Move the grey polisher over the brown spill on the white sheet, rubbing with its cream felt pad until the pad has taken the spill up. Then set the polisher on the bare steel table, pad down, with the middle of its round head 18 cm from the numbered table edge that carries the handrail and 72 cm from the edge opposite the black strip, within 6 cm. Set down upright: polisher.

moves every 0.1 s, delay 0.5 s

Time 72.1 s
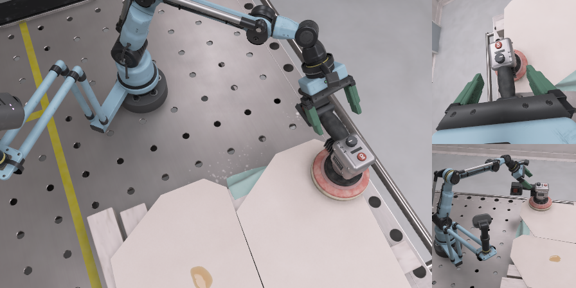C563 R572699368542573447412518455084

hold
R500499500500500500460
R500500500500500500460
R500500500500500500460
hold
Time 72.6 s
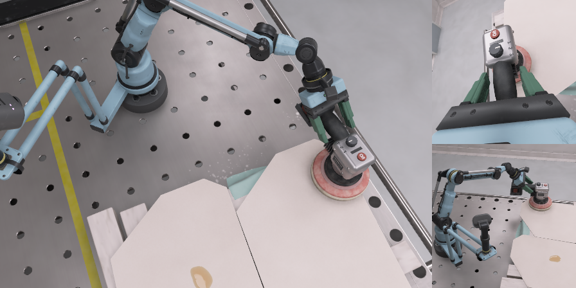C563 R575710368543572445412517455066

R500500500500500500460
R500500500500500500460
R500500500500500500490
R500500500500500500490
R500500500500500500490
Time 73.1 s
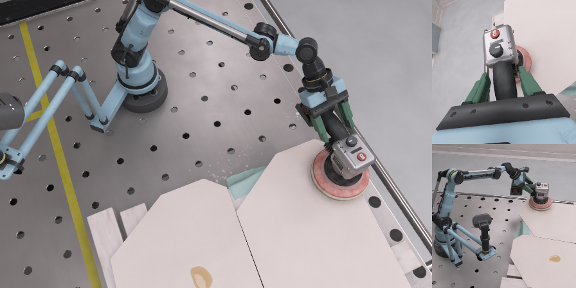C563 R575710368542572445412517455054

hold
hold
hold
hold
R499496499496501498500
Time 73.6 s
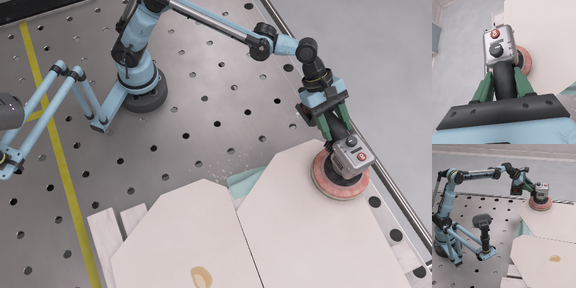C563 R575710368543572445413517455044

R497490497493502496500
R486479490493503497500
R474470481495504498500
R462474471497505499500
R456483468498506499500
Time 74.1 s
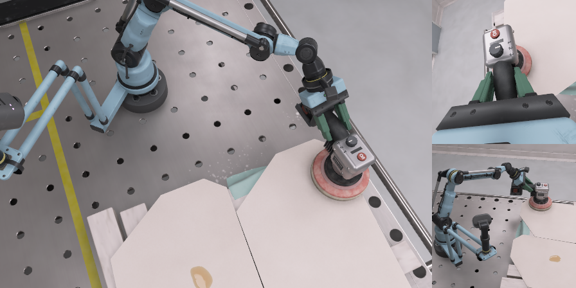C563 R575710368543572445413517455044

R452491465498507499500
R453494465498507499500
R453497465498507499500
R453498466499507500500
R452497465498506500500
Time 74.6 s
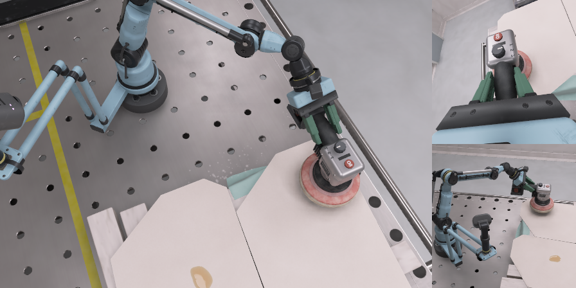C563 R561701357540567437410517460043

R453497465498506500500
R453496465498507499500
R452496465498507500500
R452496465498507500500
R453497466498507500500
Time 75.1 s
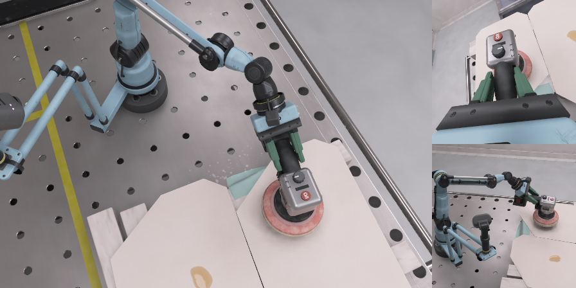C563 R539700341534567434406518470043

R452498465498507500500
R453499466498506500500
R455504467499506500500
R459510470499506499500
R469512477498505500500
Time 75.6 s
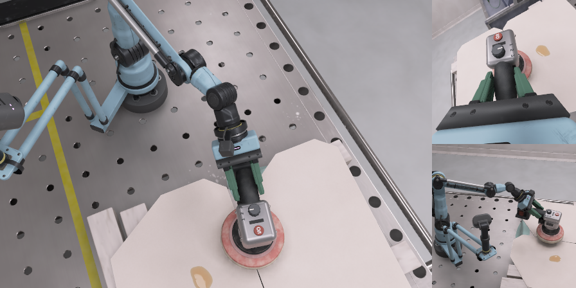C563 R516700323526566430403517480043

R479511485498503500500
R490506493
hold
R500497500
hold
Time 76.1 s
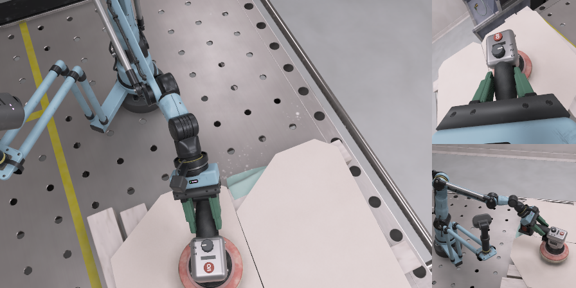C563 R493704306519567428402518490043

R500497501497500499500
hold
hold
R500496500498500500500
hold
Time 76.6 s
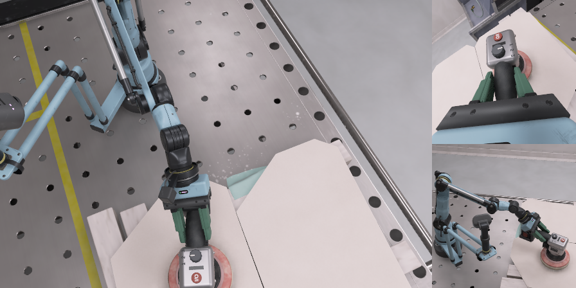C563 R489707303517567428402517492043

hold
R500500500
R500504500
R500505497
R500503491
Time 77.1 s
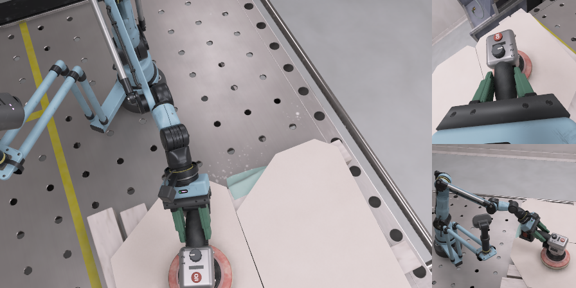C563 R489707303518566427402517492043

R495501488
R485500490
R479499501
R483499518
R496499528
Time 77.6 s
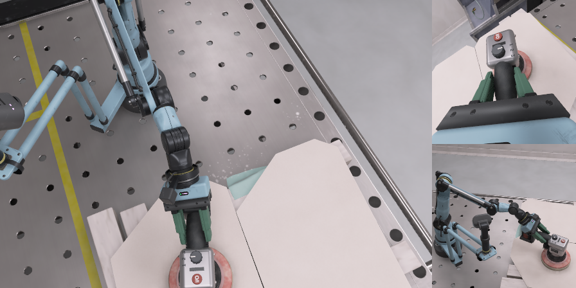C563 R489709302517565426402517492043

R511499527
R522500517
R529500506
R528499493
R522499481
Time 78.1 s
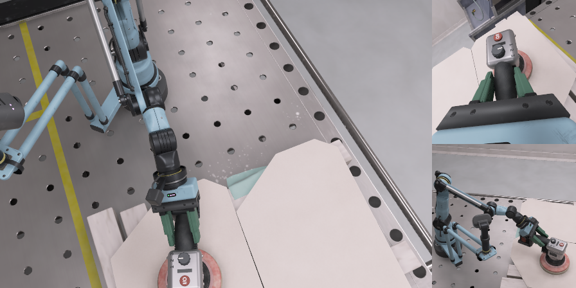C563 R483709305517564426402517492043

R510499473
R497499471
R483499477
R474499487
R470499501
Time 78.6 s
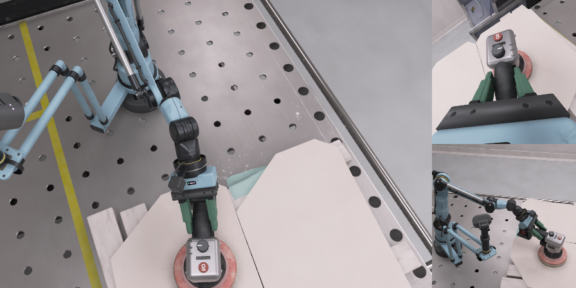C563 R495709306516565426402516492043

R473499515
R484499525
R497499529
R511499526
R522499519
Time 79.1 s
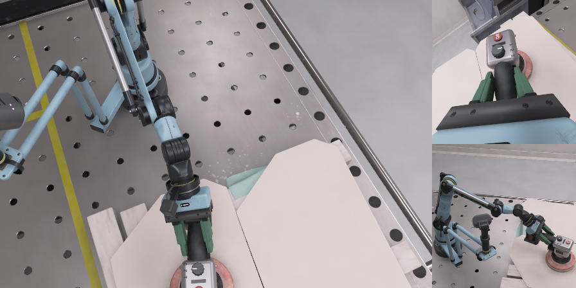C563 R489709296519564426402518491043

R528499506
R529498493
R522498481
R510498474
R496498472
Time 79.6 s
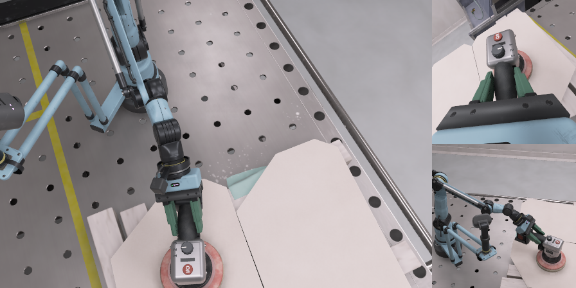C563 R487709308517565426402516492043

R483498476
R474498488
R469499501
R473499515
R484499525
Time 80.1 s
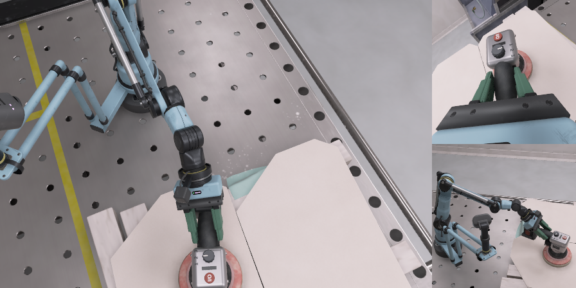C563 R496709301517565426402516492043

R493499524
R498499513
hold
hold
R503489508
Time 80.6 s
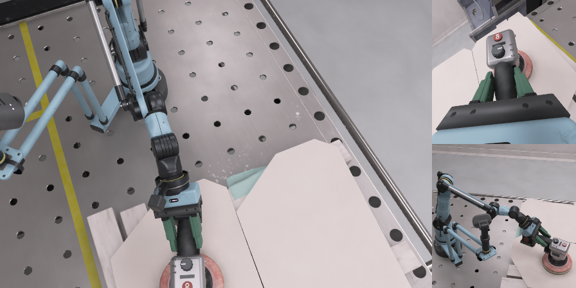C563 R484709300518564426402517491043

R508480518500498500500
R516477532499495500500
R522481543497493499500
R525488551497492499500
R526493554498491499500
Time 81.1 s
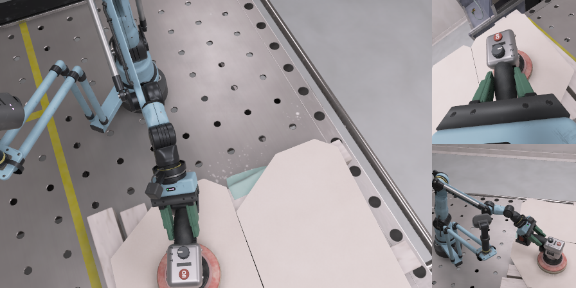C563 R483708306517565426402517492043

R526497554498490500500
R525497553498489500500
R525497554498489499500
R525497555499488499500
R525497555498487499500
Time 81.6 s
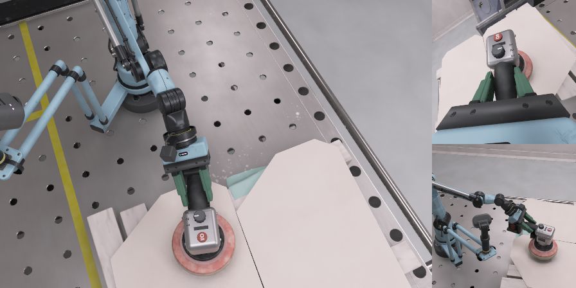C563 R492702325525565428403517482043

R524497556498486499500
R523497556498486499500
R524497557498485499500
R524497556498484499500
R523497556499483499500
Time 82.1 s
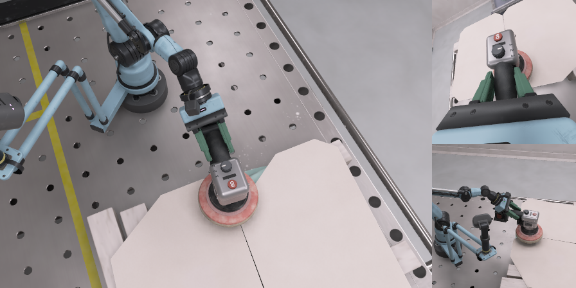C563 R505702355539566436409517463043

R522497557499483499500
R522498557498483499500
R521501558498482499500
R518505558499482499500
R510514555499484499500
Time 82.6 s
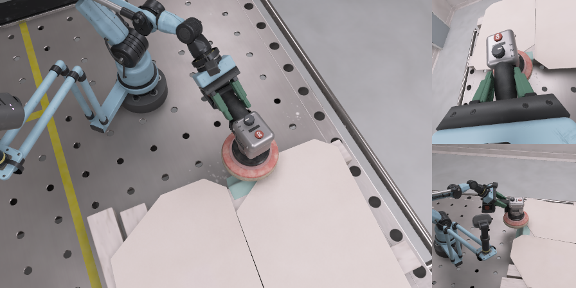C563 R516702384554566448422517440043

R503523551499486498500
R497529544499489498500
R494530535499492499500
R496526523499495499500
R498522512
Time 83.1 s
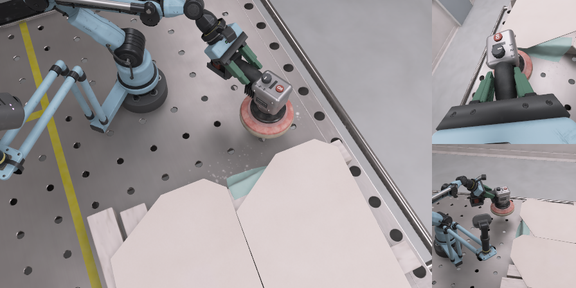C563 R524705410566566463440516422043

R500515504
R499510501
hold
hold
hold
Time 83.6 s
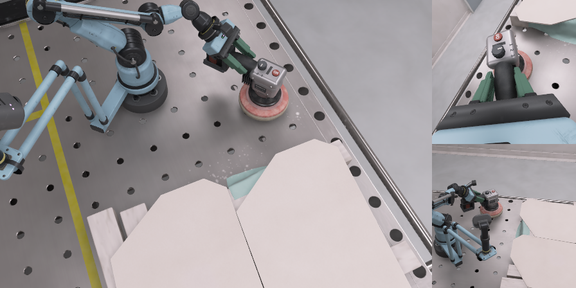C563 R522721428571566474453516413043

R501501500501499499537
hold
hold
hold
hold
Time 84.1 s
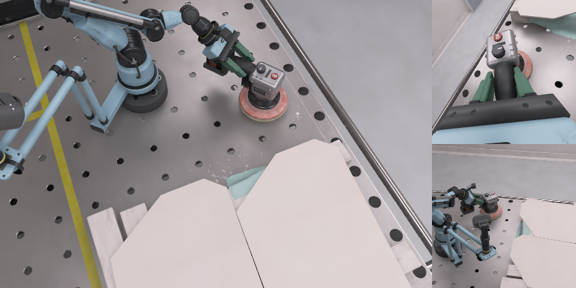C563 R522724428571565473453516414043

hold
R500500499500500500514
R499494499501500501500
R498486498501500502500
R497476496502500503500
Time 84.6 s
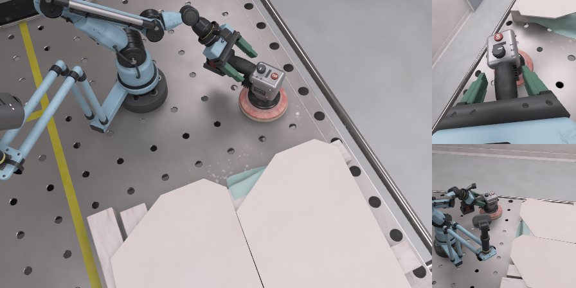C563 R523724428571565475453517413080

R497468495502499503500
R496463495502499504500
R496464495502499504500
R497470495502500504500
R498477496502500503500
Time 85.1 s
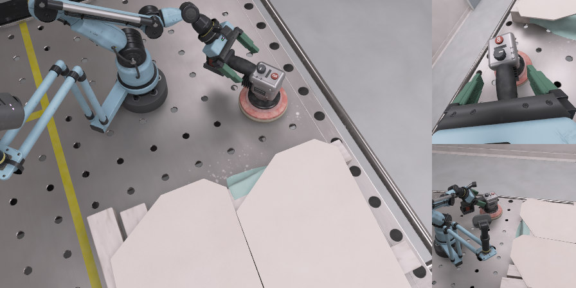C563 R522719428570568476453517413094

R499487498
hold
R500500500
hold
hold
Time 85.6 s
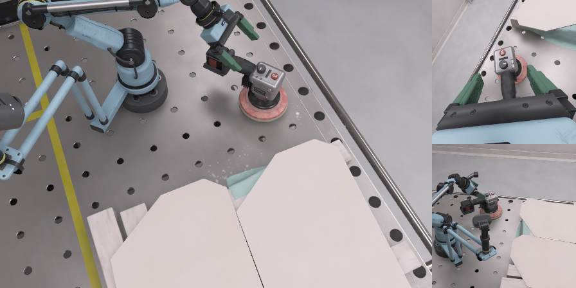C563 R520704425565573479453517414094

hold
hold
hold
hold
hold
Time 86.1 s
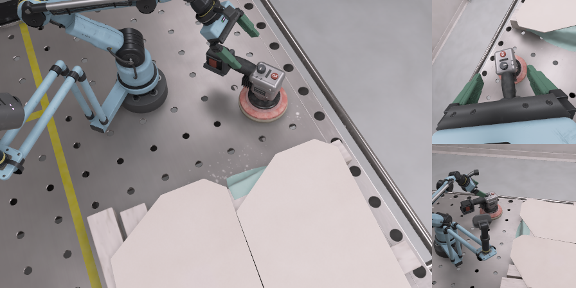C563 R520701425565573479453517414094

hold
hold
hold
hold
hold
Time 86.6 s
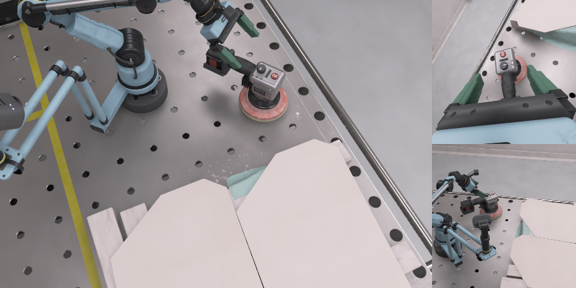C563 R520702425565573479453517414094

hold
hold
hold
hold
hold
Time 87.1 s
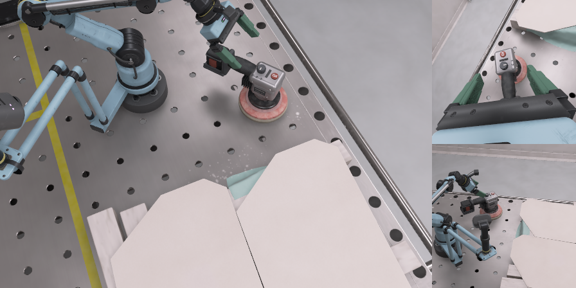C563 R520702425565573479453517414094

hold
hold
hold
hold
hold
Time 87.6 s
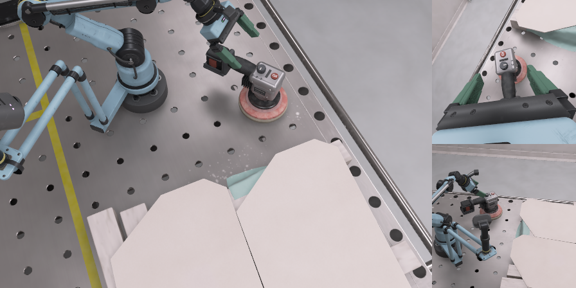C563 R520702425565573479453517414094

done
